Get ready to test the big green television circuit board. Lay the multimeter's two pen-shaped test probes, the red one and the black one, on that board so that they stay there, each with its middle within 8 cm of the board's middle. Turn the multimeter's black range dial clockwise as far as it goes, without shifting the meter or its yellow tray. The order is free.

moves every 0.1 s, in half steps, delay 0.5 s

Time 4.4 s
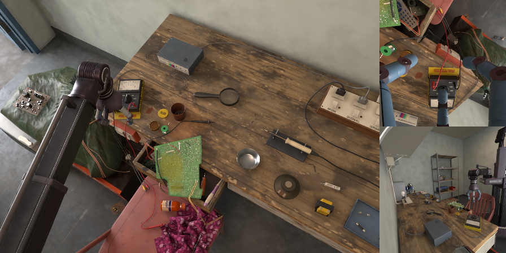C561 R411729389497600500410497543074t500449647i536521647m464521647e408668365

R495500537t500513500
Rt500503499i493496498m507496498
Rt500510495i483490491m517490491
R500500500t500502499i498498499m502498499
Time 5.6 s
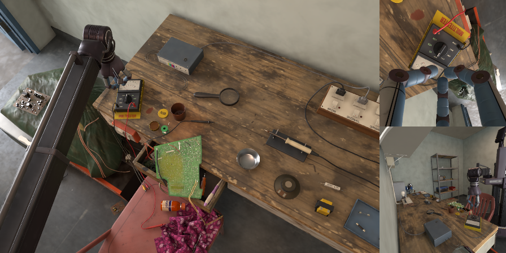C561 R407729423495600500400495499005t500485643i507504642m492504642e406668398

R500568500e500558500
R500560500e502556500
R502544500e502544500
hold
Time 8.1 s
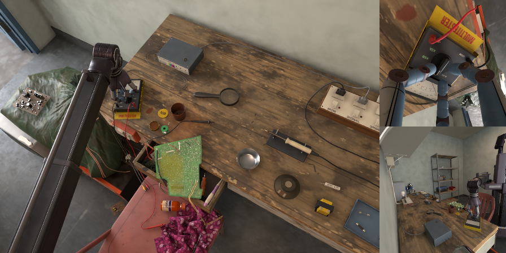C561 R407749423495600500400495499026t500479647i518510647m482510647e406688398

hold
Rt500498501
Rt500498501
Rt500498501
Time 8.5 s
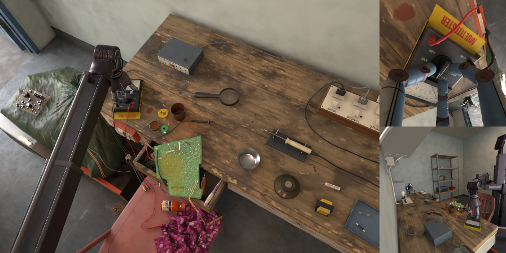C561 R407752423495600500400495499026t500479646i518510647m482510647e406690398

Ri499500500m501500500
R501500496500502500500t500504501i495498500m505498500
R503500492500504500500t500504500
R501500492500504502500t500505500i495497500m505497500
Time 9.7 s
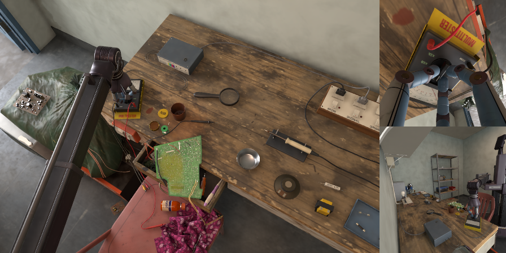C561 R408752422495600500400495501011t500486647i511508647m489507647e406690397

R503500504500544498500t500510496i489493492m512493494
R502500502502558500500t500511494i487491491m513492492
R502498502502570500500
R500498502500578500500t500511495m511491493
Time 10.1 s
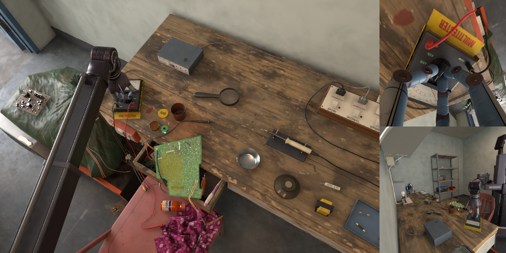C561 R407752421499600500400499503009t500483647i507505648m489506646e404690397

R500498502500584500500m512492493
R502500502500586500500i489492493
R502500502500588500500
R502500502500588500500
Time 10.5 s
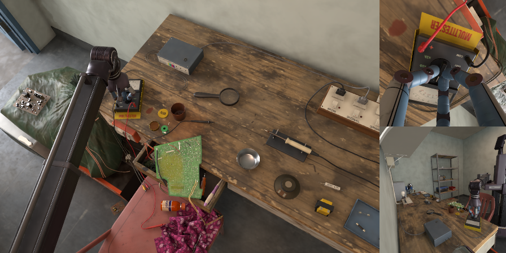C561 R408752422500600500404500529004t500485646i505504646m493506645e403690397

R502498502500588500500i488492492
R502498502500588500500
R504500501500588500500
R504500499500588500500
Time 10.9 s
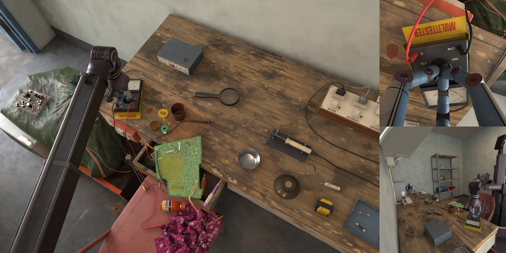C561 R408752422500600500429500571004t500485646i505504646m493505646e404690397

R504500499500586500500
R502498500500578500500
R502498500500570500500
R502498500500558500500
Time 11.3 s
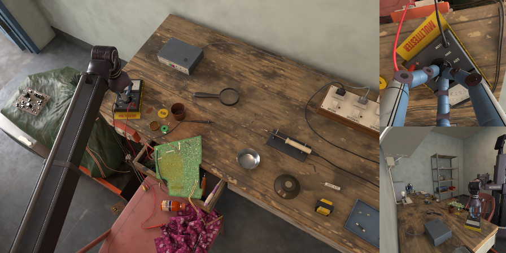C561 R408752423500600500474500596004t500485647i505504646m493505646e404690398

R502500498500548500500
R502500498500538500500
R502500498500530500500
R502498500500522500500
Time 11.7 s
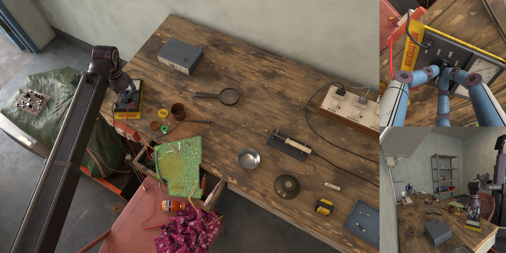C561 R409752423500600500522500598004t500485647i505504646m493505646e405690398

R500498500500516500500
R500498500500512500500
hold
hold
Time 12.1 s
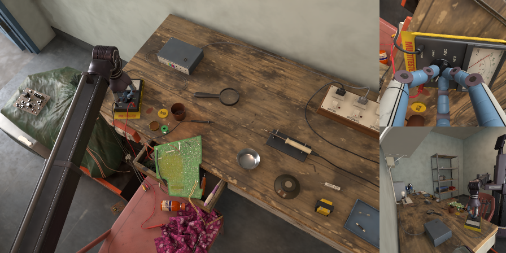C561 R409752422500600500548500587004t500485646i505504646m493505646e405690398

hold
Rt500508496i492494494m508495495
Rt500502499i497498499m502498499
Rt500499500i501500500m499500500
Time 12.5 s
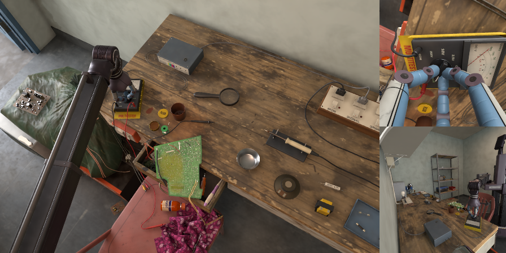C561 R409752422500600500557500582004t500485647i505504646m493505646e405690398

Rt500499500i501501500m499501500
Rt500498500i502501500m498501500
Rt500498500i502501500
Rt500496500i507503500m494503500
Rt500497500i509504500
Rt500500499m495502500
Ri504502500m497501500
Rt500502500
hold
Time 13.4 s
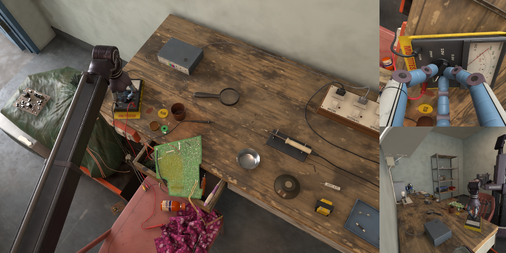C561 R409752422500600500557500582009t500482647i507506646m491507646e405690398

hold
hold
Rm499500501
R500488500e502490498
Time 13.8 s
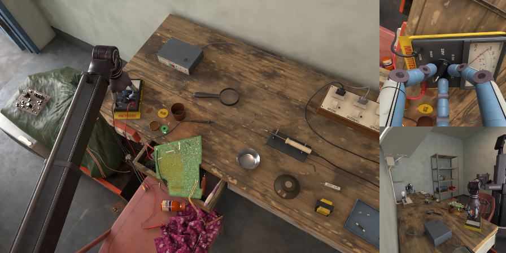C561 R409752422500600500557500582020t500481646i515510646m485509646e405690398

R500472500e502472498
R500452500e502456498
R502440498e502446498
R502440498e502444498
R500450500e502450498
R500470500
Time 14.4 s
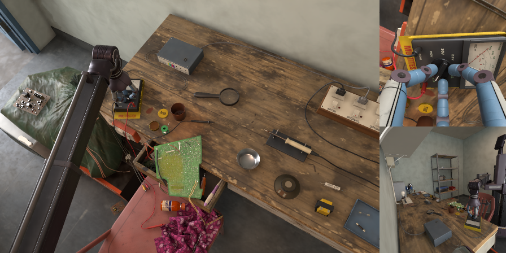C561 R409751422500600500557500582021t500482647i515510646m484509647e405690398

hold
R500498500
hold
hold
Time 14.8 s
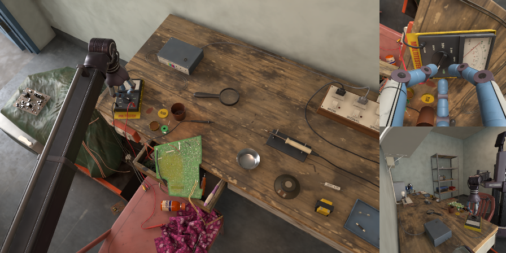C561 R409742422500600500557500582021t500482647i515510646m484509647e405681398

R499500496508498497500t500502500i499499500m502498499
R497500492513498492500t500505498i495496498m507496497
R496496482522498485500t500502499i499499499m503498499
R492490471528496480500t500500501i500500501m500500501
R490486455533496477500t500498501
R488482439533494477500m498501501
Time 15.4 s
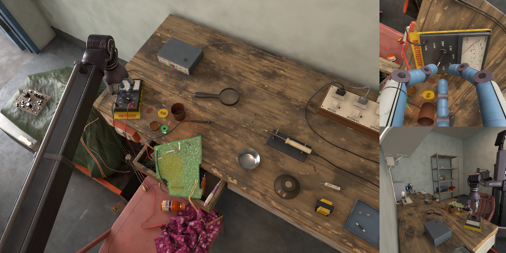C561 R409739422500600500557500582021t500482647i515510646m484509647e405678398

R485478419533496477500
R485476403532496480500
R484476397528498482500
R487478401522498487500
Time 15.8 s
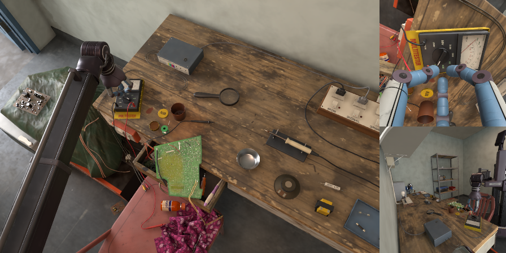C561 R409739420507599510556488582014t500484646i513508646m487507646e401678389

R490484423515498490500
R493490444
R496496470504500497500
hold
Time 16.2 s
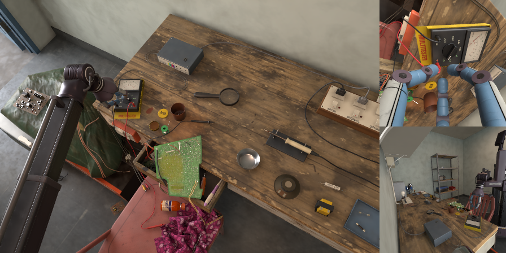C561 R407735409519594529550465579017t500483647i514509647m486508647e392678366

hold
hold
hold
R500508500e500508500
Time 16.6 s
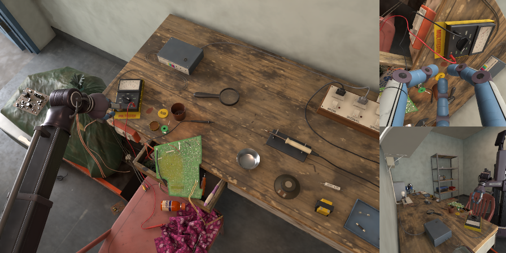C561 R405732395525589539547454575017t500483647i514509647m486508647e387678346

R500522500e500522500
R500542500e502538502
R500558500e503552504
R500570500e505556507
R500570500e505558505
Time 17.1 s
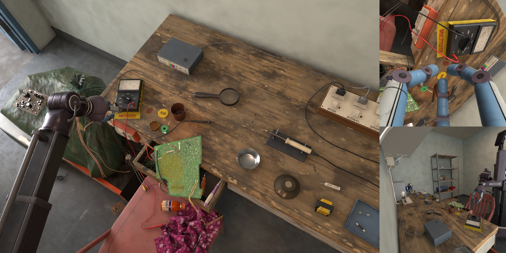C561 R405732393525588540547453575017t500483647i514509647m486508647e387678344

R500568500e503556504
R500566498e502556500
R502564498e500556500
R502562500e500556498
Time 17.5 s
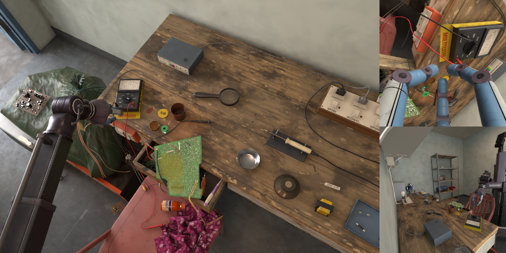C561 R405739393525589539547454575017t500483647i514509647m486508647e387683344

R500550500e497556494
R500534500e497538494
hold
hold
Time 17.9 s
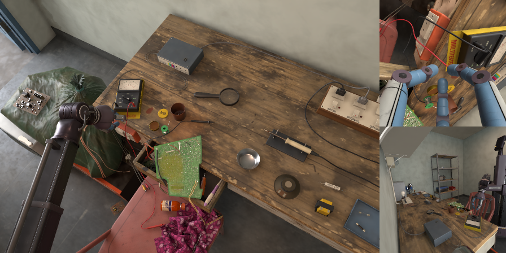C561 R405749393524589538547455575017t500483647i514509647m486508647e387693345

R500502500
R500500500
hold
hold
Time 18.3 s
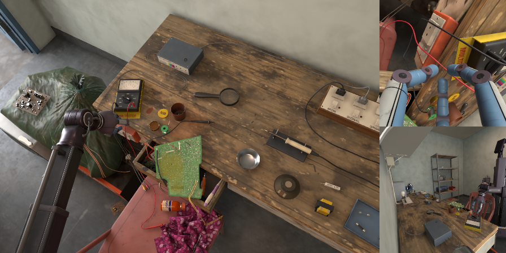C561 R405757393525588540547453575017t500483647i514509647m486508647e387702344

hold
R500494500e500492500
R500486500e500484500
R500478500e500478500
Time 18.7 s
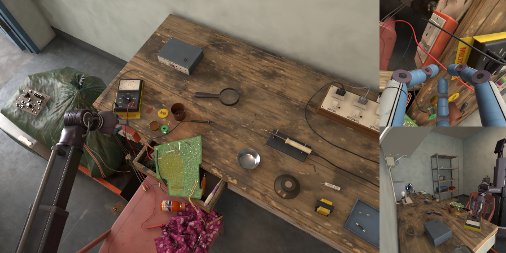C561 R405757393525588540547453575017t500483647i514509647m486508647e387702344

Re500482500
R500490500
hold
hold
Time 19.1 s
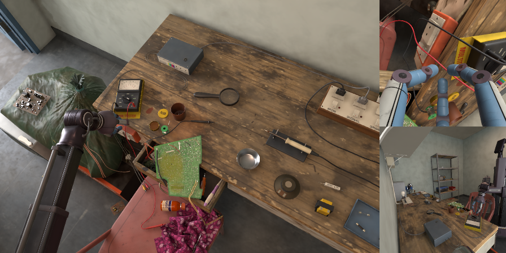C561 R405756393525588540547453575017t500483647i514509647m486508647e387702344

hold
R500498500
R500490500e500490500
R500482500e500484500
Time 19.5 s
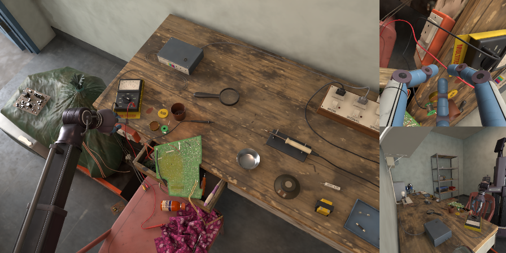C561 R405754393525588540547453575017t500483647i514509647m486508647e387699344

R500482500e500482500
hold
hold
hold
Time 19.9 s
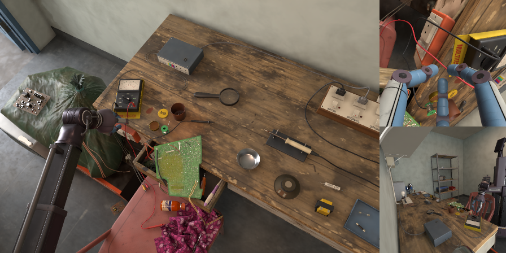C561 R405754393525588540547453575017t500483647i514509647m486508647e387699344

R500500498503512506500
R500500498508526513500
R500500498513546520500
R500500500516560526500
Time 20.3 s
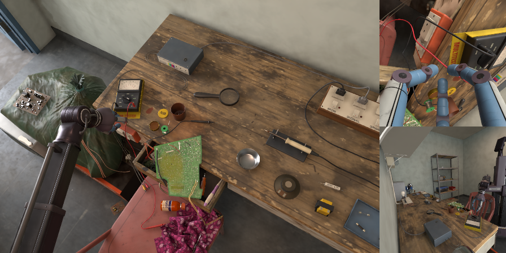C561 R405751393525588540547453575017t500483647i514509647m486508647e387697344

R500500500516568530500
R500502498516572532500
R500502498519572534500
R500502498519572534500
R500502498518572532500
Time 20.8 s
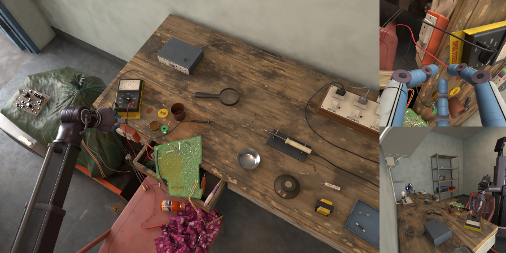C561 R405751393524588540559454567017t500483647i514509647m486508647e387697344

R500502498516572532500
R500502498516574532500
R500502500516574532500
R502502500514574532500
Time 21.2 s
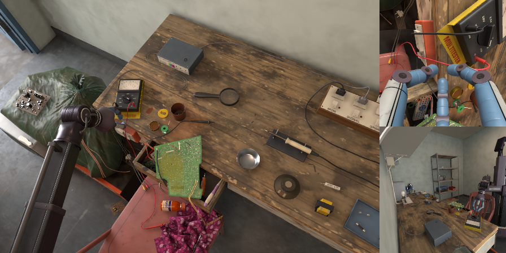C561 R405752393524589538587463532017t500483647i514509647m486508647e387697344

R500504500514572532500
R500504500512574533500
R500506502510574531500
R505510505504570532500
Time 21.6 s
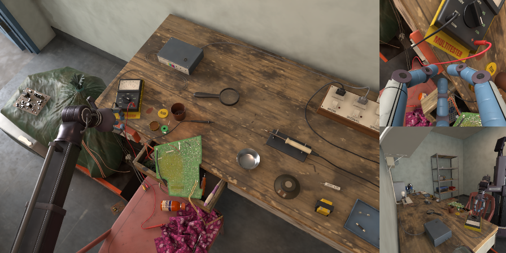C561 R405752392523590538597479489017t500483647i514509647m486508647e387697345

R508514511500564530500
R515516520492552527500
R518518530485538524500
R520514532482522518500
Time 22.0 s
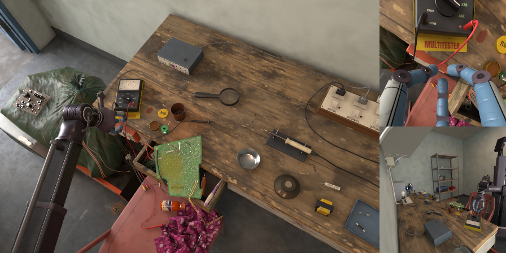C561 R405753392522591535585500447017t500483647i514509647m486508647e388697346

R518510526484512514500
R510504517
R505502507495502505500
hold
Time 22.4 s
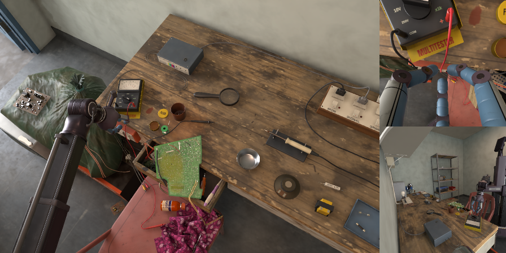C561 R406755394518594528558513419017t500483647i514509647m486508647e391697352

hold
hold
hold
R500504500
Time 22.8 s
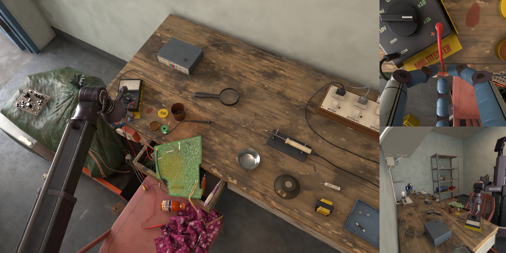C561 R408757398511598518548510413017t500483647i514509647m486508647e397697363

R500510500
R500512500
hold
hold
hold
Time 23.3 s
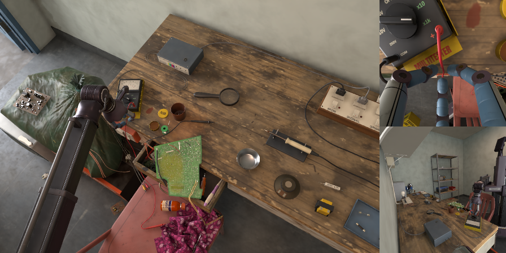C561 R409757398510598517547510412017t500483647i514509647m486508647e398697363

Rt500502500i497498500m502499500
Rt500505500i495497500m505497500
hold
Rt500505500i495497500m505497500
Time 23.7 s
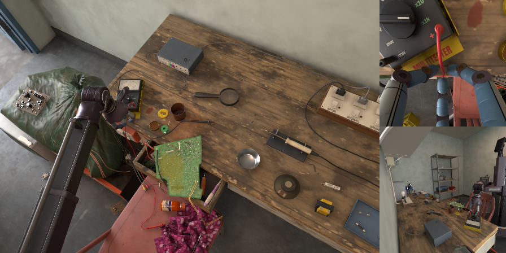C561 R409759398511598517547510412017t500483647i514509647m486508647e398699363

Rt500505500i495497499m505497499
Rt500505500i495497499m506497499
Rt500505500i494497499m506497499
Rt500506500m507496499
Rt500506499i494496498m503499498
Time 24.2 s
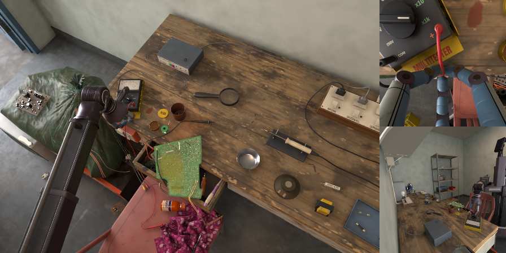C561 R409759398511598517547510412008t500488647i510506647m489506647e398699363

Ri497498498
Rt500506496i492494495m509495495
Rt500509495i488491493m513492494
Rt500509495i487491492m512493494
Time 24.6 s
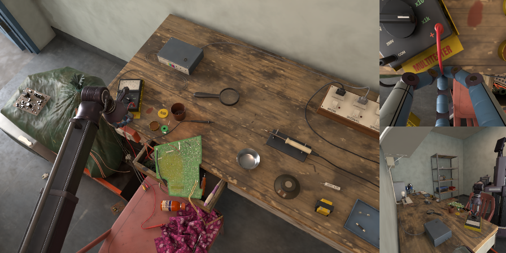C561 R408759398510598517547510412003t500492648i508505648m491505648e398699363

hold
hold
hold
hold
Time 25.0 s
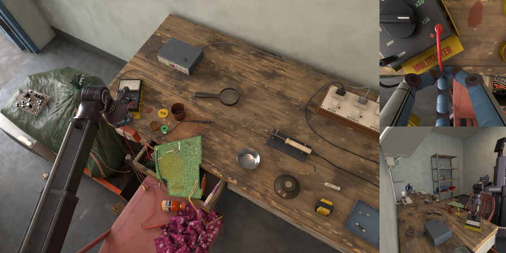C561 R409759398510598517547510412000t500493648i507506648m494504647e398699363

R500496500
R500484500e500484500
R500466500e500466500
R500448500e500452498
R500436500e497444496
R500434500e497442496
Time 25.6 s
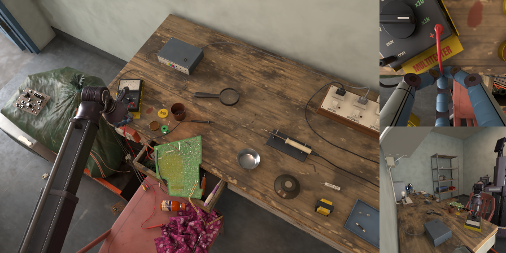C561 R409759398511598517547510412000t500493648i507505648m495502647e398699363

R500440500e500442500
R500456500e502456502
hold
hold
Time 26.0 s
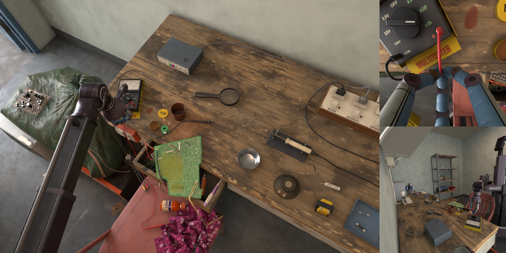C561 R409753398511598517547510412000t500493648i507505648m495502647e398694363

hold
hold
R506500497500492498500
R512500496499482496500
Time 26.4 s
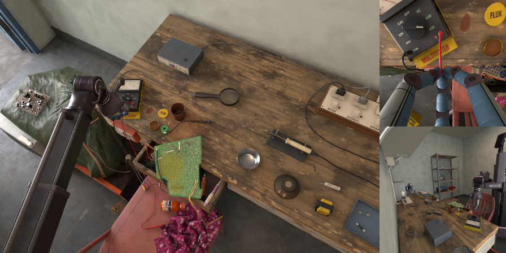C561 R409744398511598517547510412000t500493648i507505648m495502647e398685363

R520498497497468494500
R526498497497456492500
R534500497494444489500
R538500499494434487500
R541500503494428485500
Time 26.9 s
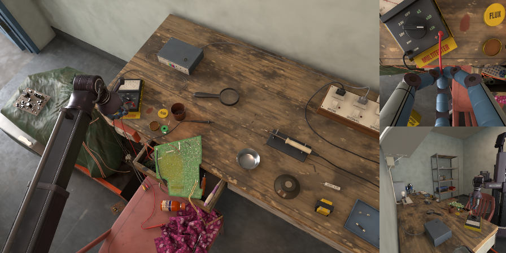C561 R409744398511598517548510413000t500493648i507505648m495502647e398684363

R541498507494426485500
R541498509492426485500i488492493
R540498513494428485500
R537498517494428485500
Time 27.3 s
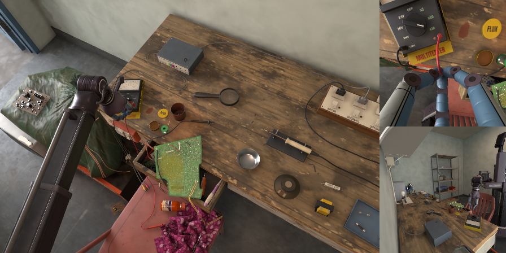C561 R413744398511598518567506426000t500493648i507505648m495502647e402684362

R535496520496426482500
R531496524495426480500
R530496526495426480500
R524496529495428480500
